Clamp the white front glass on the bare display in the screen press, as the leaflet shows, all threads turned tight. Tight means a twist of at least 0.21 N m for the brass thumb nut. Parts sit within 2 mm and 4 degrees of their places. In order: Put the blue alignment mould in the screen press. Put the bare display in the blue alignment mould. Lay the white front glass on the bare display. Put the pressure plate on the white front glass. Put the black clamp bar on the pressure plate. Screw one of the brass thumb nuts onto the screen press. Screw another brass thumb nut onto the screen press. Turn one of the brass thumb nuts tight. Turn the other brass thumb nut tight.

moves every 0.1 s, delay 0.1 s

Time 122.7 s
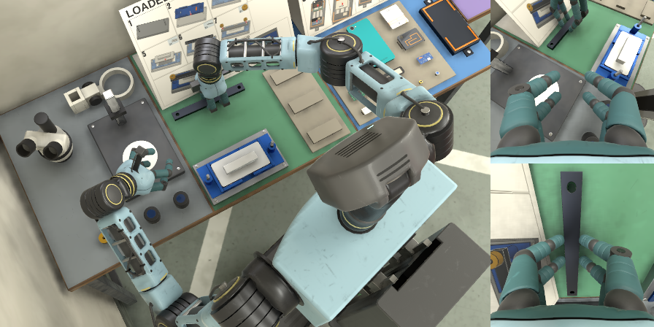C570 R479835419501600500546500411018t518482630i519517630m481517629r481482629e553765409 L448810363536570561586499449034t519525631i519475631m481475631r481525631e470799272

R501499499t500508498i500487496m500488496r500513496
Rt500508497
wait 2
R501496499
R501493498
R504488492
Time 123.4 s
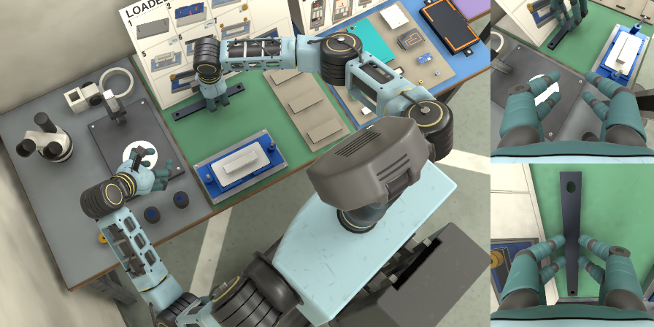C570 R478835419501600501546500411017t518483630i519516630m481516630r481483630e553765410 L448810363536571561586500449034t519525631i519475631m481475631r481525631e470799272

R508484484e511495508
R516479468500499500500e518495512
R522475455e522495513
R527474443e523496512
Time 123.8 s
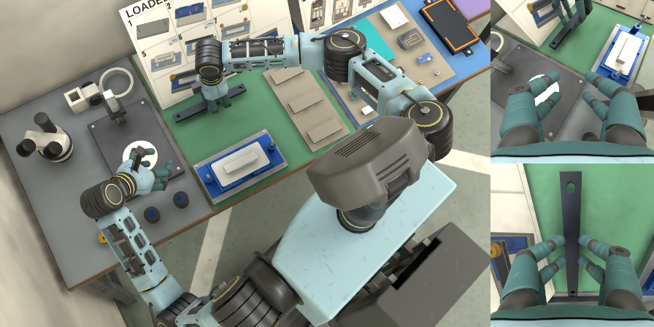C570 R481830413500600501547501412017t518483630i519516630m481516630r481483630e558764413 L448810363536570561586499449034t519525631i519475631m481475631r481525631e470799272

R530474437e520499509
R531475434499499499500
R531476434
R530478435499498499500
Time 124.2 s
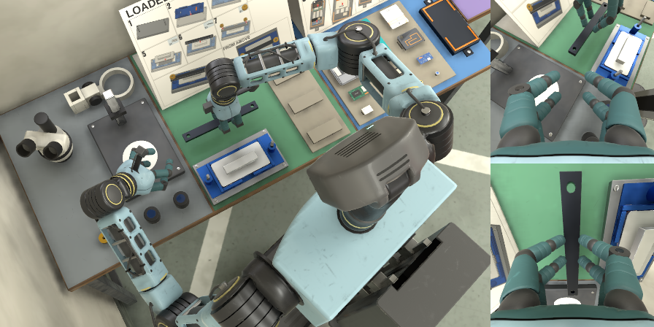C570 R490822394500600501547501412017t518483630i519516630m481517630r481483630e564764416 L448810363536570561586499449034t519525631i519475631m481475631r481525631e470800272

R529481439
R524487450
R518492463
R511497477
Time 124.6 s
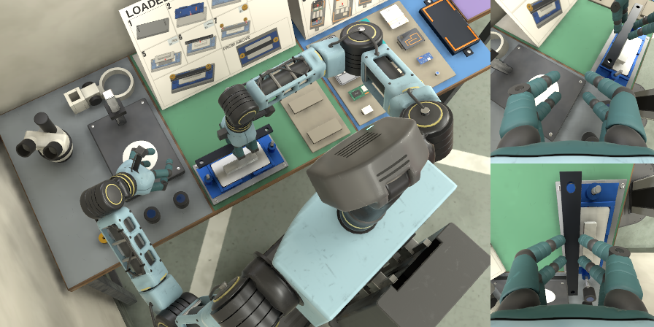C570 R498817378500600501548501413017t518483630i519516630m481517630r481483630e564764415 L448810363536570561586499449034t519525631i519475631m481475631r481525631e470800272

hold
R503499495500500500500
hold
R501499500500500500500t500507498i500486494
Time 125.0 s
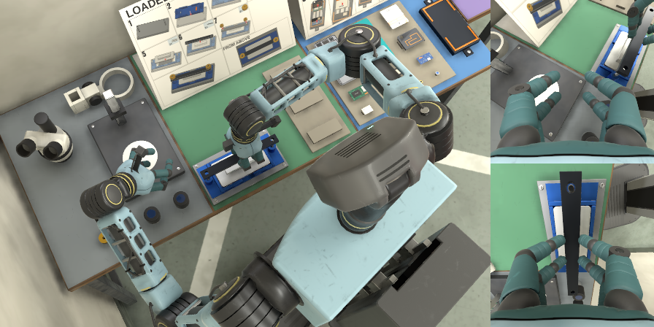C570 R500816373501600501549501413017t518483630i519516630m481517630r481483630e564765415 L448810363536570561586500449034t519525631i519475631m481475631r481525631e470800272

hold
hold
hold
hold
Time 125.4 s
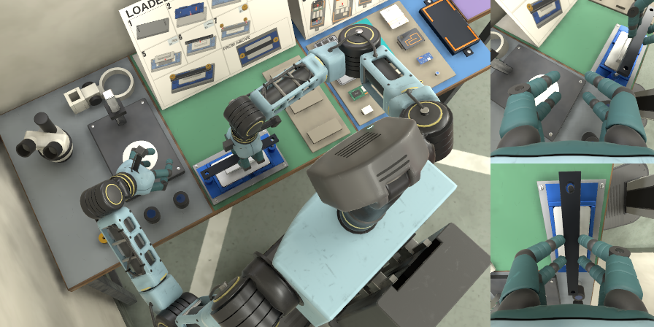C570 R500816373501600501549500413017t518483630i519516630m481516630r481483630e564765415 L448810363536570561586500449034t519525631i519475631m481475631r481525631e470800272

R501499499
hold
R501500499
R502503499500500501500
R502505499
R502506499
R502506500
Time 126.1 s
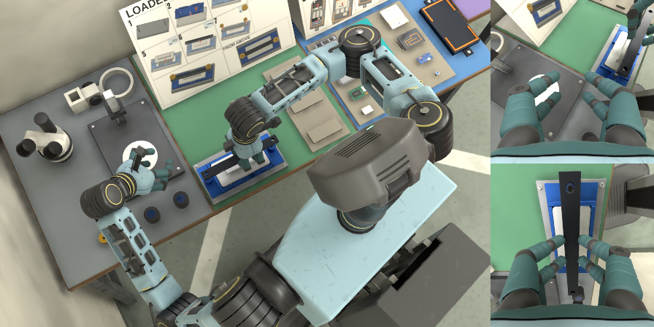C570 R501817373500600501549501413017t518483630i519516630m481516630r481483630e564766415 L448810363536570561586500449034t519525631i519475631m481475631r481525631e470800272

R501506500
R501506500
R501506500
R501506499
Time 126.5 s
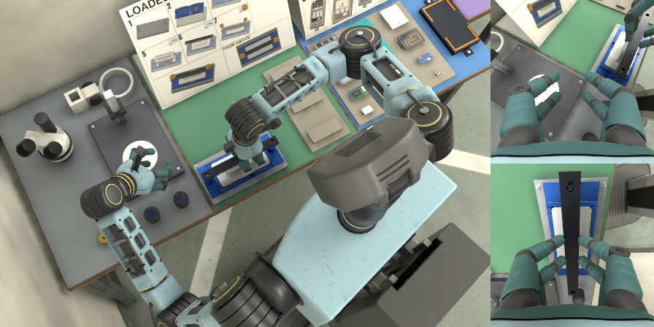C570 R501820373500600501549501413017t518483630i519516630m481516630r481483630e564767414 L448810363536570561586500449034t519525631i519475631m481475631r481525631e470800272

R501506499
R501506499
R501506500
R501506500
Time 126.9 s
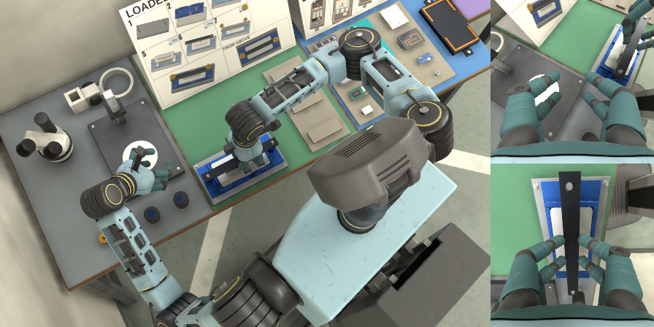C570 R501822373500600501549501413017t518483630i519516630m481516630r481483630e565767414 L448810363536570561586500449034t519525631i519475631m481475631r481525631e470800272

R501506500
R501506500
R501506499
R501505499
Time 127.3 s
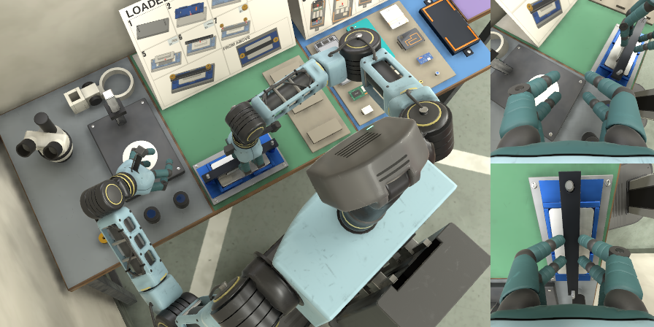C570 R501824373500600501549501413017t518483630i519516630m481516630r481483630e565768414 L448810363536570561586500449034t519525631i519475631m481475631r481525631e470800272

hold
hold
hold
Rt500504499i500493498m500493498r500508498 L490502492494505505500t500495500i500505500m500505500r500494500
Rt500501500i500499500m500499500r500501500 L477504485487510509500
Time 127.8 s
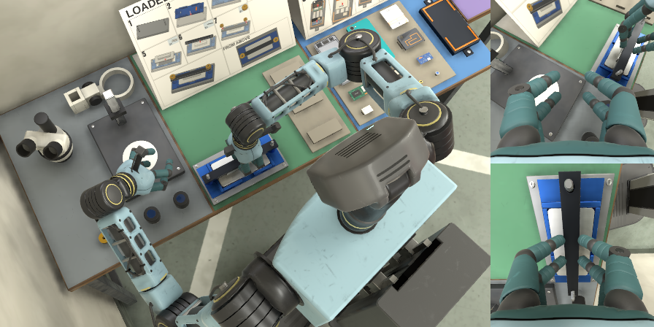C570 R501825373500600501549501413017t518483630i519516630m481516630r481483630e565769414 L448810363536571561586500449034t519525631i519475631m481475631r481525631e470800272

Rt500498500i500502500m500502500r500498500 L462510475480516516500i500505500m500505500
R501500500t500501500i500499500m500499500r500501500 L453515469475520520500i500503499m500504499r500496499e454465505
R501496500 L448521465474523524500t500496499i500507498m500507498r500493498e456462503
R502490501500502501500t500499500i500501500m500500501r500500501 L446523463474523526500t500498500i500503499m500503499r500497499
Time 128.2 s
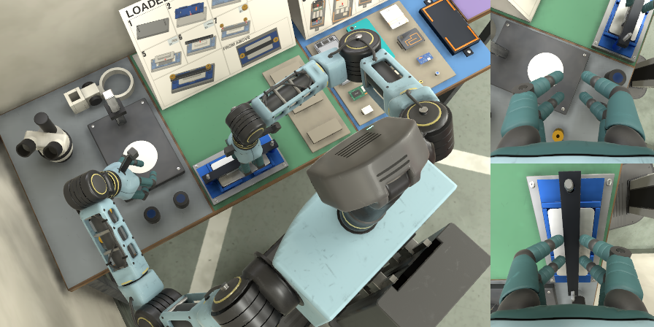C570 R501825373500600501549501413020t518481631i519517630m481518630r481482630e565768414 L435815354530589534574501433023t519520631i519481630m481481631r481518631e457790273

R506483505499515504500t500502499i500496499m500495499r500505499 L447525463476523527500t500496499i500506498m500506498r500494498
R510477510499531507500t500505498i500492497m500491497r500509497 L451525466479521526500t500501501i500498501m500498501r500503501
R515478516497546510500t500500501i500502501m500502500r500499500 L462523472484518523500
R518482520495555512500 L473519480488513517500
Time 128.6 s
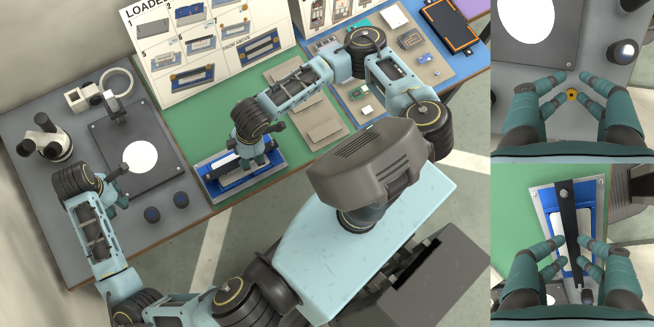C570 R503819375494600500525502403013t518484630i519513629m481513629r481487629e571767416 L419824342510599506556500417019t519518631i519483630m481483630r481516630e450782272

R517487518494551511500m500506502 L485513488493508511500
R512493512496534507500
Lr500501500
R502499502500506501500
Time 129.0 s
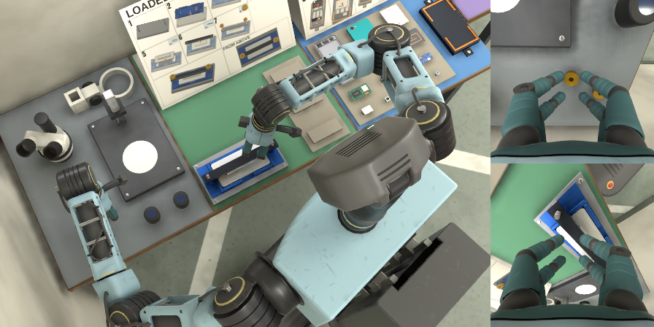C570 R506816380485599500483497402021t518481631i519519631m481519631r481482631e580768417 L415827339501600500550499413021t519519631i519482631m481482631r481518631e449782271

hold
hold
hold
R500500497501495499500 L501499499
R500499497501493498500 L500499499
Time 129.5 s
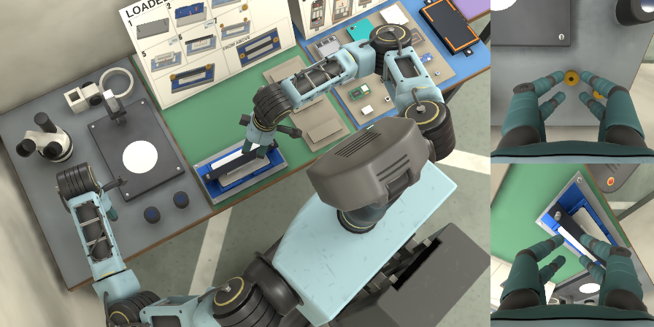C570 R506816380485599500480497402021t518481631i519519631m481519631r481481631e581768417 L414827339500600500550499413021t519519631i519482631m481482631r481519631e449782271

R504497502499509502500 L499499499
R511495510495530507500
R517493517491549511500
R520493521487557513500
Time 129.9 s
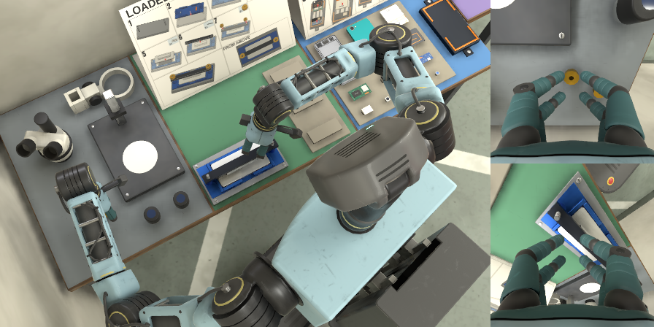C570 R508815381482598501468495406021t518481631i519519631m481519631r481481631e586768418 L414827339501600500550499413021t519519631i519482631m481482631r481519631e449781271

R521494522484559513500
R520495522482559514500
R520495522480559514500
R520496521479558514500
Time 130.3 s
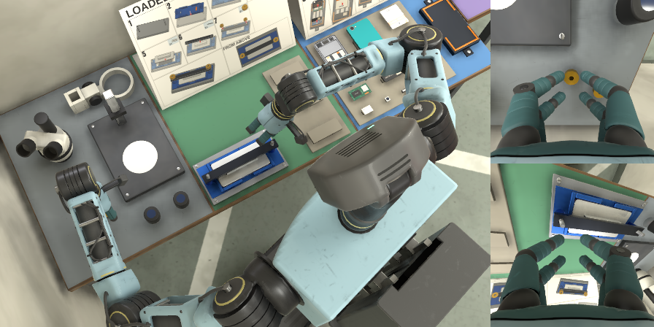C570 R513813387470595500425476439021t518481631i519519631m481519631r481481631e600767417 L414827339501600500550500413021t519519631i519482631m481482631r481519631e449781271

R520496521476557513500
R520497521474556513500
R520497522472555514500
R520497521470554514500
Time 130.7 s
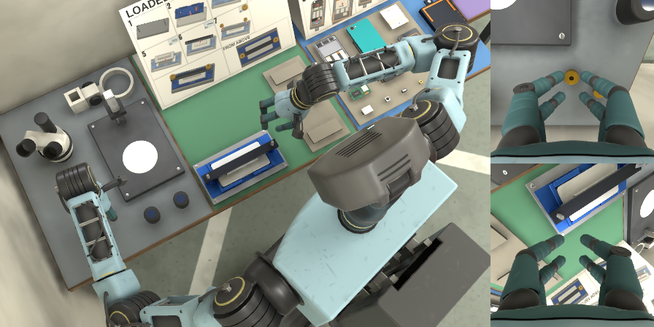C570 R518812394456590500410456502021t518481631i519519631m481519631r481481631e616760413 L414827339501600500550500413021t519519631i519482631m481482631r481519631e449781271

R520497521468553514500
R519497521466552514500
R519498521464551514500
R519499521462549514500
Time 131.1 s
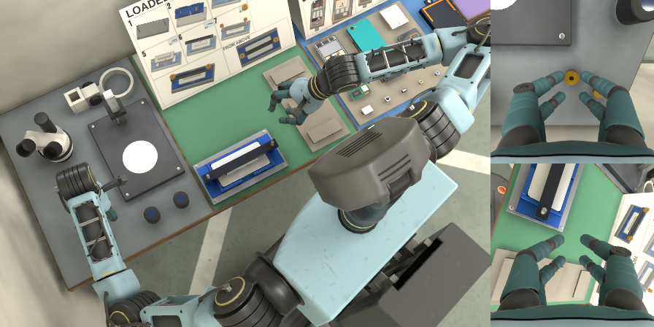C570 R524811401444583500436457564021t518481631i519519631m481519631r481481631e628746409 L414827339500600500550500413021t519519631i519481631m481482631r481519631e449781271

R519499521461547513500
R518499520462543513500
R513499514472531509500
R508499508484518506500
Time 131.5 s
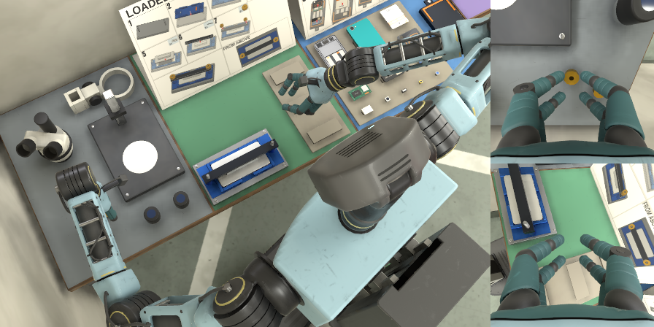C570 R530811409432573499490491599021t518481631i519519631m481519631r481481631e634731405 L414827339500600500550500413021t519519631i519481631m481482631r481519631e449781271

hold
hold
hold
hold
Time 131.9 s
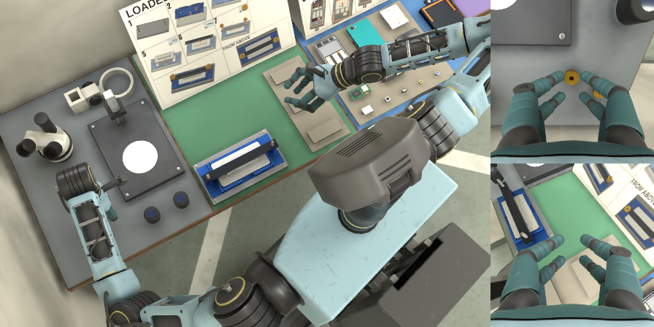C570 R531810410429571500500500600021t518481631i519519631m481519631r481481631e634730404 L414827339500600500550499413021t519519631i519482631m481482631r481519631e449781271

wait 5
L501506500501500501500
L502512501
L502516501
L501515500
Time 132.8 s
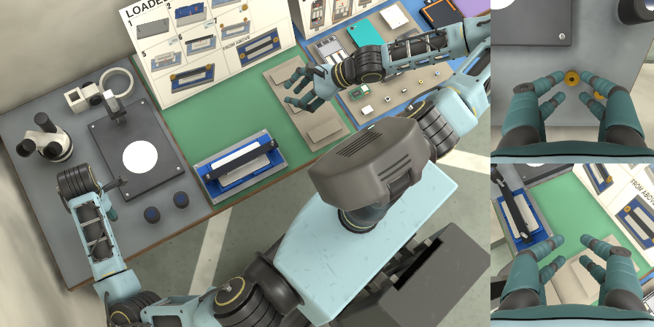C570 R531810410429571500500500600021t518481631i519519631m481519631r481481631e634730404 L414829339500600500550500413021t519519631i519481631m481481631r481519631e450782271

L501513500
L501512499
L501509499
hold
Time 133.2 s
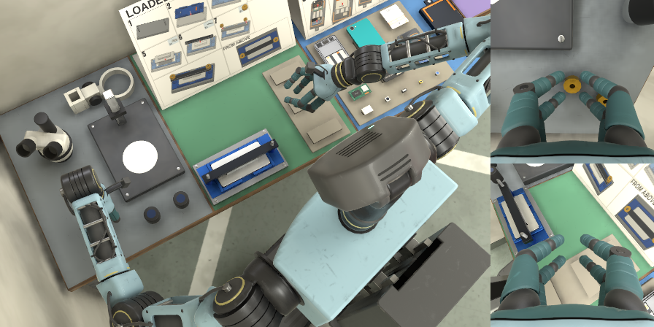C570 R531810410429571500500500600021t518481631i519519631m481519631r481481631e634730404 L415833339500600500550500413021t519519631i519481631m481481631r481519631e450783271

hold
Lt500494500i500504500m500505500r500495500
hold
Lt500494500i500504500r500495500
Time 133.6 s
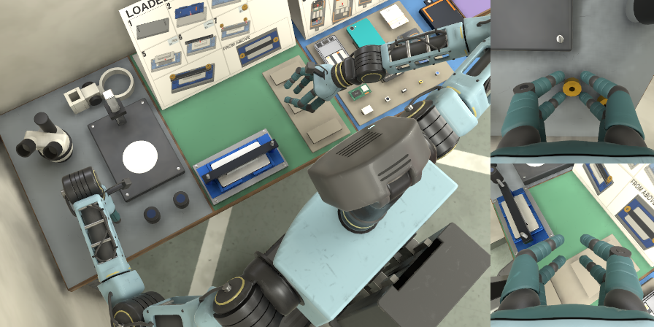C570 R531810410429571500500500600021t518481631i519519631m481519631r481481631e634730404 L415835339500600500550501413017t519516631i519483631m481483631r481517631e451783271

Lt500494500i500504500m500505500r500495500
Lt500494500i500504500m500505500r500495500
Lt500494500i500504500r500495500
Lt500494500i500504500m500505500r500495500
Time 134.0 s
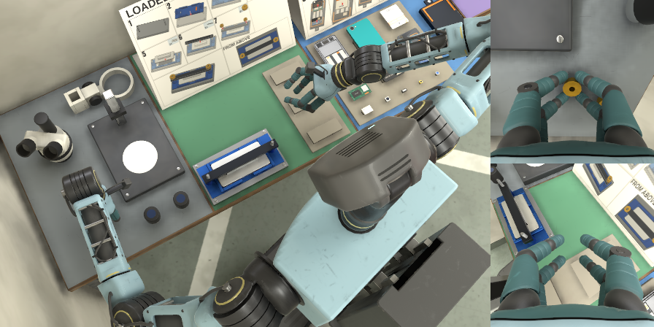C570 R531810410429571500500500600021t518481631i519519631m481519631r481481631e634730404 L415834339500600500550501413006t519509631i519487631m481489631r481512631e451783271

Li500504500m500505500r500495500
Li500504500m500505500r500495500
Li500505500m500505500r500496500
Li500505500
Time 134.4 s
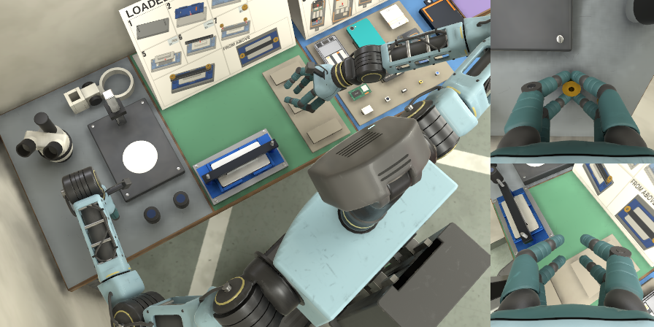C570 R531810410429571500500500600021t518481631i519519631m481519631r481481631e634730404 L415834339500600500550501413000t519505632i519490631m481492631r481507631e451783271

Lt500496498i500504498m500505498r500495498
Lt500494497i500507496m500508496r500491496
Lt500492496i500511495m500512494r500488494
Lt500489494i500516492m500516491r500483491
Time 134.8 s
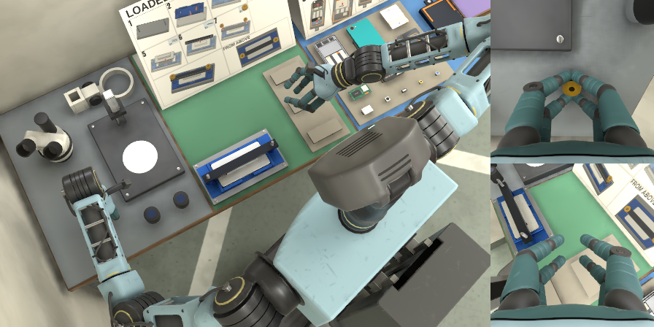C570 R531810410429571500500500600021t518481631i519519631m481519631r481481631e634730404 L415834339500600500550501413000t519505631i519492631m481494632r481506632e451783271

Li500516492m500517491r500483491
hold
hold
L500495499
L502490500500501500500
